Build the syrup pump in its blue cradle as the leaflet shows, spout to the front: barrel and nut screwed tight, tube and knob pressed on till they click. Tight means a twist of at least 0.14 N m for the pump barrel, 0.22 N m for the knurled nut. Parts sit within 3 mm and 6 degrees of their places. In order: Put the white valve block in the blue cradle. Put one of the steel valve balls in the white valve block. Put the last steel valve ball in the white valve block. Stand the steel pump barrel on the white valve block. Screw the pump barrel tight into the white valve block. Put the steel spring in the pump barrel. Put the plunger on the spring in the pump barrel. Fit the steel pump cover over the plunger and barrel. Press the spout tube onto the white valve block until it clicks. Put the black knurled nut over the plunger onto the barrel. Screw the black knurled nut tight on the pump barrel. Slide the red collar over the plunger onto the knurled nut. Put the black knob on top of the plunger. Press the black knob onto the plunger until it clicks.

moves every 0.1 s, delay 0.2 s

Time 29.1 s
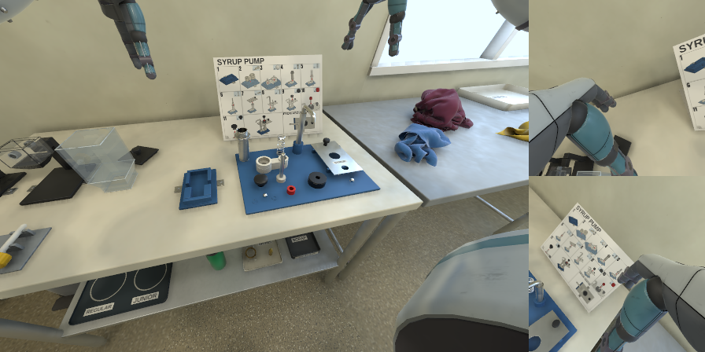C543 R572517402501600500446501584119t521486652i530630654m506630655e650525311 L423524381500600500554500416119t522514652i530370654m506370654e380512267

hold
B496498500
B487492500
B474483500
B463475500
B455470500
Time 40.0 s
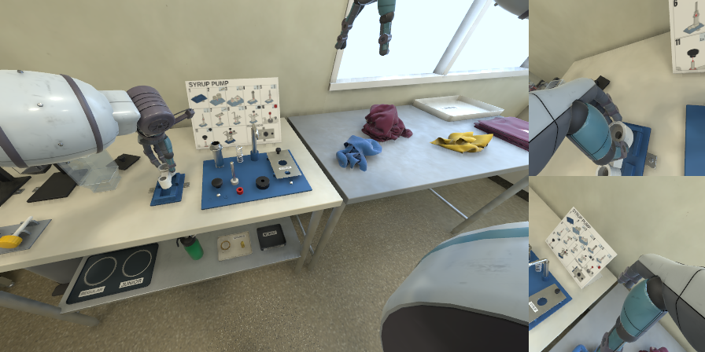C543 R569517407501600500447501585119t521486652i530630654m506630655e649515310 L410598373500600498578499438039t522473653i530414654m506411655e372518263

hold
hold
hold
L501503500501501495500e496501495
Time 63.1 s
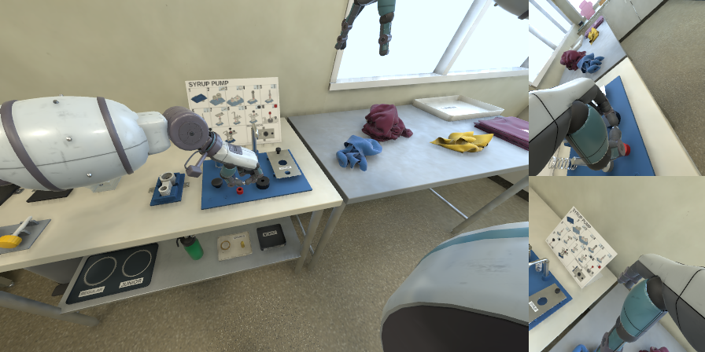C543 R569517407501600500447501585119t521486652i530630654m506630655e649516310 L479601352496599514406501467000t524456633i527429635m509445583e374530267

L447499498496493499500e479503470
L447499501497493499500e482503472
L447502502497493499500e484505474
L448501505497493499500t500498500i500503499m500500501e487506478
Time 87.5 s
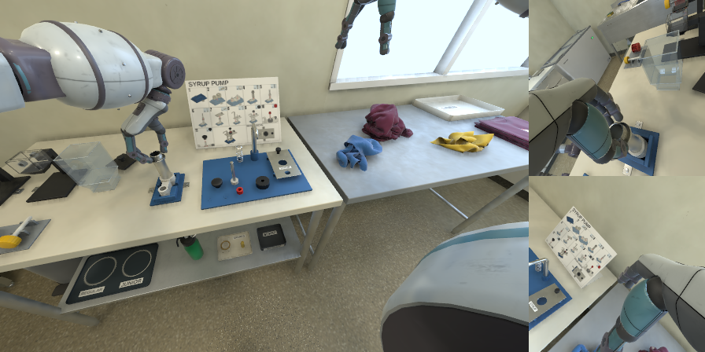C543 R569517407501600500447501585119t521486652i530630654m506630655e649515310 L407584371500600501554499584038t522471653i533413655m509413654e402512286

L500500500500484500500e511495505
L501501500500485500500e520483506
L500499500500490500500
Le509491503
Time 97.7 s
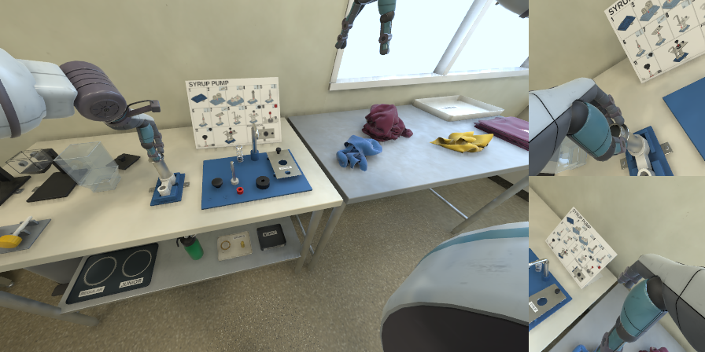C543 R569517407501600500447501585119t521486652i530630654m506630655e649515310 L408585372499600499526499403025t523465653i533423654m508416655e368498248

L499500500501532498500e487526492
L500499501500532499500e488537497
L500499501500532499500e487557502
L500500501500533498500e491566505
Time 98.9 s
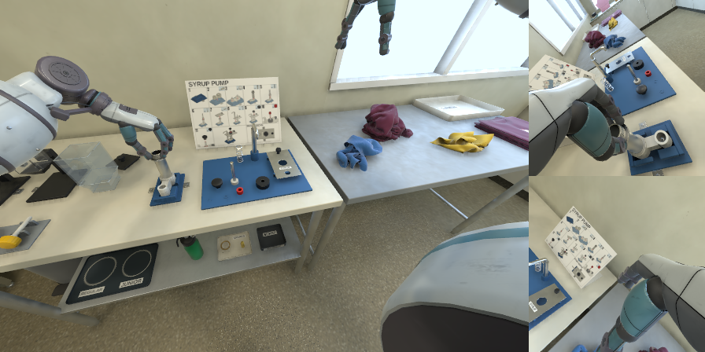C543 R569517407501600499447501585119t521486652i530630654m506630655e649515309 L408585371500600500408500462026t521466653i533423654m509416655e366551257

Lt499491498i500501500m500508497
hold
Lt499493499i500501500m500506498
Lt500498500i500501500m500502500
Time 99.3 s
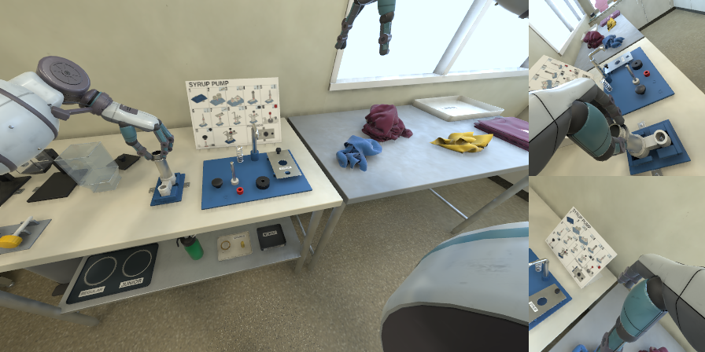C543 R569517407501600500447501585119t521486652i530630654m506630655e649515310 L408585371500600500408500462026t521466653i533423654m509416655e367551258

L500499500500499500500t500500499i500500499m500499500
L500499500500497500500t500500499i500499500
L500500500500491500500t500500499m500499500
L500500501500478500500t500501500i500498500m500499500e485487480
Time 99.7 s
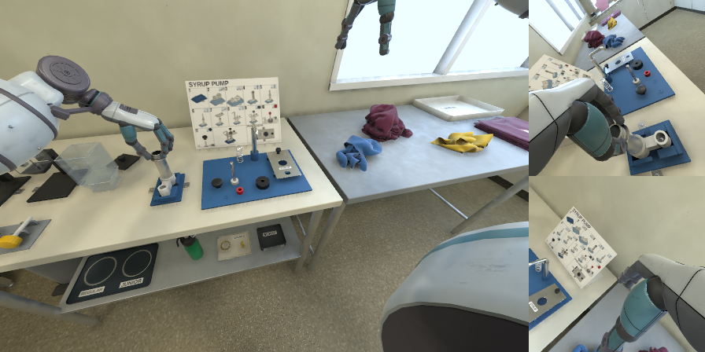C543 R569517407501600500447501585119t521486652i530630654m506630655e649515310 L408585371500600500408500461028t521467654i533423654m509415656e367551258

L500500501500466500500t500503501i500496500m500497500e477463468
L499499499500460500500t500504501i500495500m500496500e478457467
L500500498501461500500t500504500i499495500m500498500
L501501500501463500500i500498500e490476481
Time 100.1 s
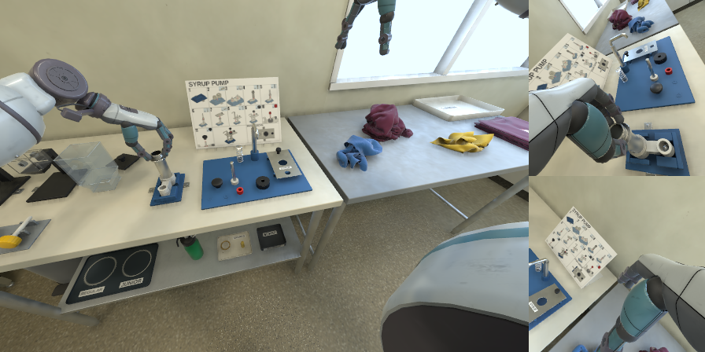C543 R569517407501600499447501585119t521486652i530630654m506630655e649515310 L408585372499600499428499431034t521470654i534419654m509413656e362544251

L500501501501464500500t500500499i500501500
L499500501501464500500i500499500m500501500e497487493
L500500500501464500500i500499500
L500501500500463500500t500498500
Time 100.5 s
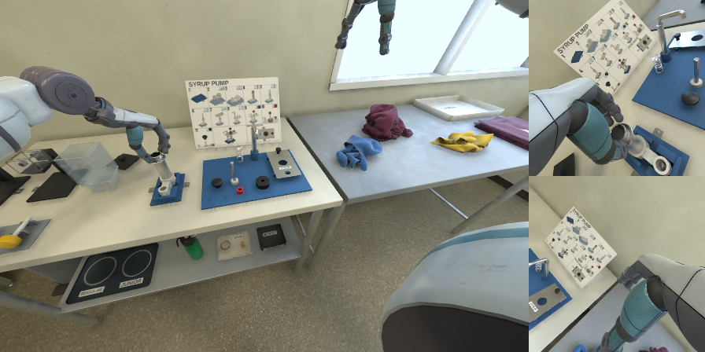C543 R569517407501600499447501585119t521486652i530630654m506630655e649515310 L408585372500600499473499404039t521473653i533417654m509411656e357531243

L500500501500461501500
L500500501500458501500t500499500e512486519
L500501501500456501500
L500500501500450501500e523487534
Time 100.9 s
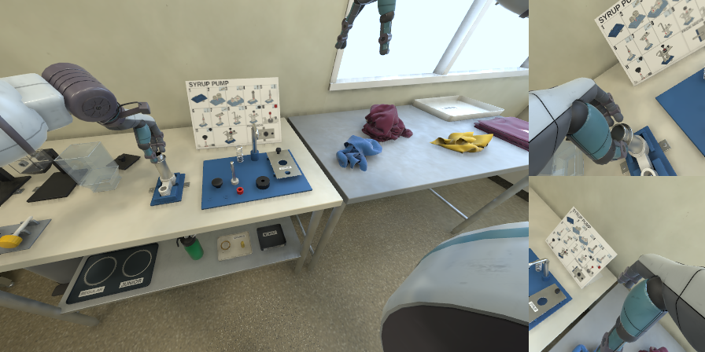C543 R569517407501600500447501585119t521486652i530630654m506630655e649515310 L408585372501600500528499404038t521472653i533415654m509412655e358528245

L499501500499443502500
L499500500499440502500t500499500e538495550
L500501501498439502500e543489549
Re500500500 L500501500498439502500e551467547
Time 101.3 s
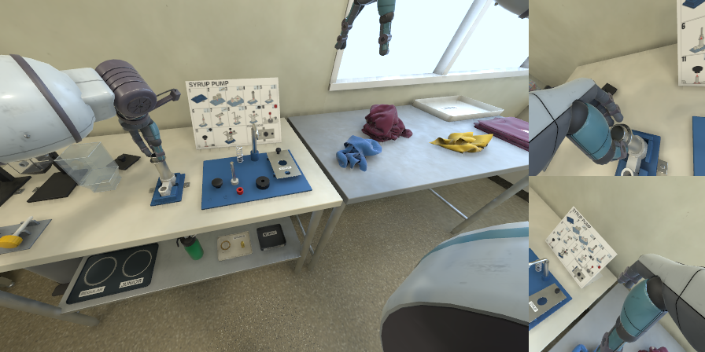C543 R569517407501600500447501585119t521486652i530630654m506630655e649515310 L408585372502600501586499449038t521472653i533415654m509412655e367524257

L500498499498439502500e556457543
L499498498498440502500m500500499e555467538
L500497499498441501500i500499500m500501499e551482534
L500499500498454501500e538495525
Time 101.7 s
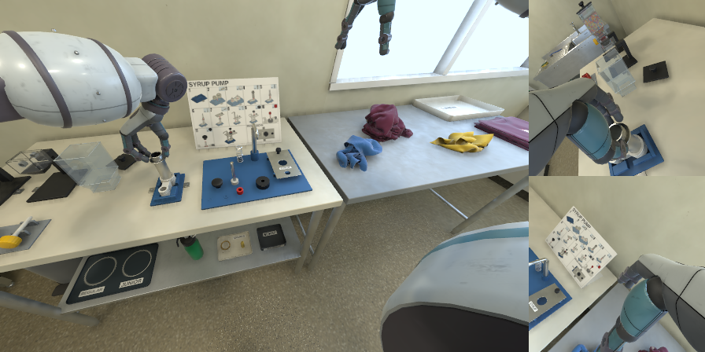C543 R569517407501600500447501585119t521486652i530630654m506630655e649515310 L407586372501600501590499543037t521472653i533415654m509412655e391511279

L500499500499470501500
L500500499499481500500t500499500i500499500
L500499499499484500500
L500500500499484500500e510505507
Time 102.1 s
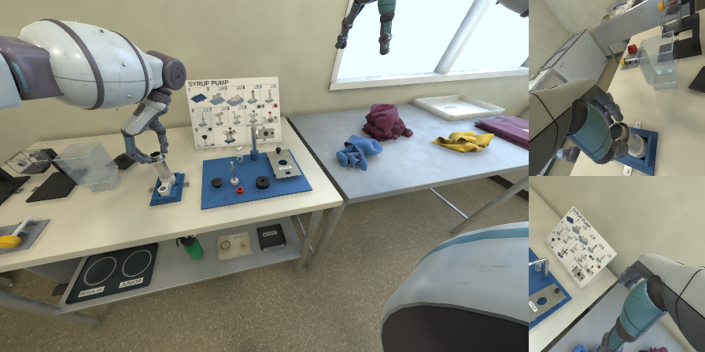C543 R569517407501600499447501585119t521486652i530630654m506630655e649514309 L407585371499600501560500580038t521472653i533414654m509413655e401510285

L501500500500484500500e509499505
L501500500500484500500e514490506
L500500500500486500500e520481506
Le516485505
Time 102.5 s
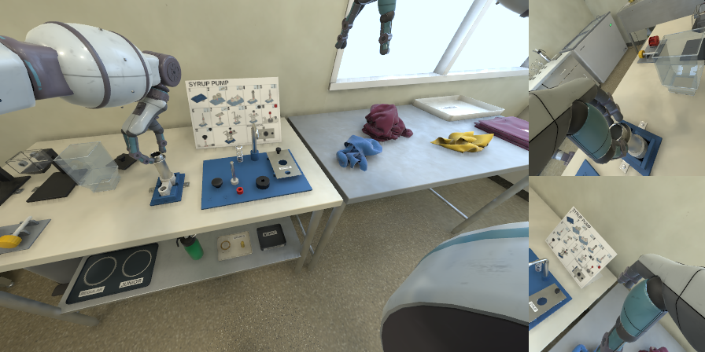C543 R569517407501600500447501585119t521486652i530630654m506630655e649515310 L407585371500600501540500592037t521471653i533414654m509413655e404512288

L500498500500498500500
hold
hold
hold
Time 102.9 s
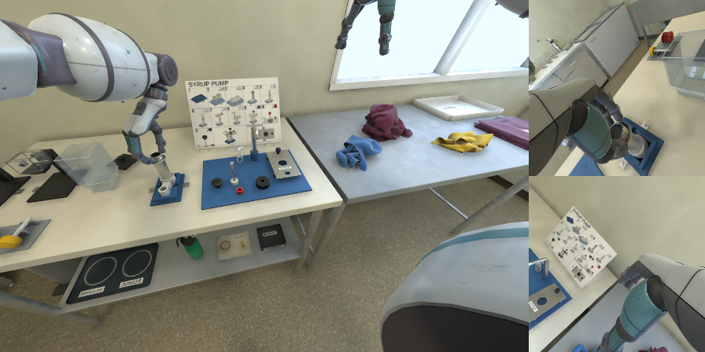C543 R569517407501600500447501585119t521486652i530630654m506630655e649515310 L407585371499600500530500595037t521471653i533414654m509413655e409507290

hold
hold
hold
hold
Lt500499500i500499500m500501500
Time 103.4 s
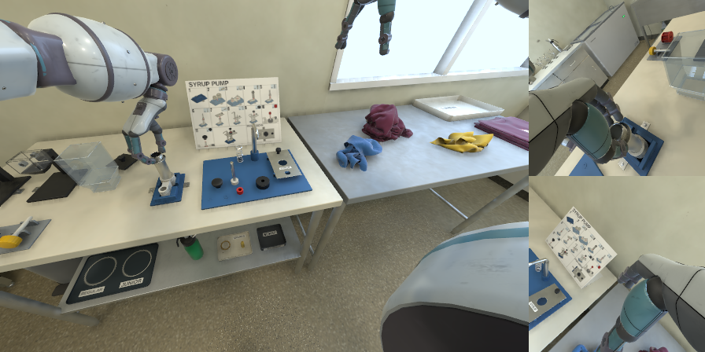C543 R569517407501600500447501585119t521486652i530630654m506630655e649515310 L407585371500600500531500595037t521471653i533414654m509413655e409507290

L500501500500502500500t500496500i500503500m500504500
L500501500500507500500t500495500m500505500
L500500501500515500500t500495500m500505500
L500500501500530500500t500501500i500504501m500502500e495481490
L499500500500543500500m500500499
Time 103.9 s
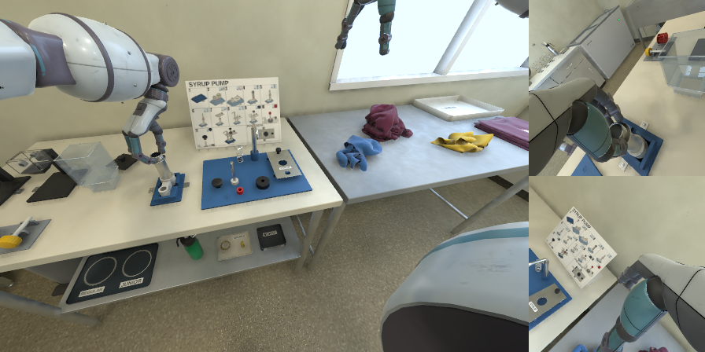C543 R569517407501600499447501585119t521486652i530630654m506630655e649515310 L407585371500600500537500593031t522468653i533416654m509416655e409506289

L499500500500550500500i500504500e485468478
L500501500500552500500i500506500e473478473
L500500500501553500500i500506500e459493469
L500500500501552499500i500506500m500499501e451504465
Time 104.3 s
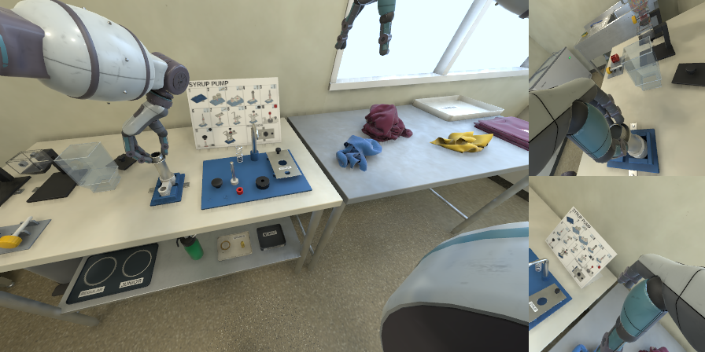C543 R569517407501600499447501585119t521486652i530630654m506630655e649515310 L407585372500600499585500553031t522470654i533420655m509416654e405497284

L500500500501552499500t500492499i500503499m500502500e448512462
L500500500501552499500t501481496i499506497m500507498
L500500500501552499500t502471492i498510496m500512496e458503458
L501500500501552499500t501472491i498513495m500512495
